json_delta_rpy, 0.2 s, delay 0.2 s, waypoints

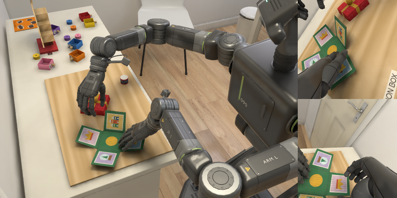R 556 -267 932, 1 13 -99, 74 66 9, 44, tips 15 17 124, 21 76 125, 4 77 125, -12 77 122, -28 79 110. L 409 -128 825, -22 11 -97, -81 54 24, 29, tips 55 -104 74, 27 -143 97, 4 -153 102, -17 -145 97, -39 -121 88. Base. Camera 656 468 1664, -28 -67 -69, -93 37 1

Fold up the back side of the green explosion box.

{"right": {"position": {"x": 54.5, "y": -2.5, "z": -15.3}, "rotation": {"roll": -14.7, "pitch": 13.8, "yaw": -17.4}, "thumb": {"thumb_x": -0.8, "thumb_y": 0.6, "thumb_z": 0.0}, "index": {"index_x": -0.1, "index_y": -0.6, "index_z": 0.0}, "ring": {"ring_x": 0.0, "ring_y": -0.6, "ring_z": 0.0}, "little": {"little_x": 0.1, "little_y": 0.0, "little_z": 0.0}}, "left": {"position": {"x": -1.3, "y": 1.1, "z": -1.9}, "rotation": {"roll": 0.5, "pitch": 0.9, "yaw": -0.6}, "grip": 0.28, "thumb": {"thumb_x": -0.1, "thumb_y": -0.3, "thumb_z": 0.1}, "index": {"index_x": -0.1, "index_y": -1.0, "index_z": -0.7}, "middle": {"middle_x": 0.0, "middle_y": 2.1, "middle_z": 3.0}, "ring": {"ring_x": 0.0, "ring_y": -0.1, "ring_z": -0.2}, "little": {"little_x": -1.0, "little_y": -1.6, "little_z": -2.5}}, "base": {"forward": -0.2, "left": -0.1, "turn_left": 0.0}}
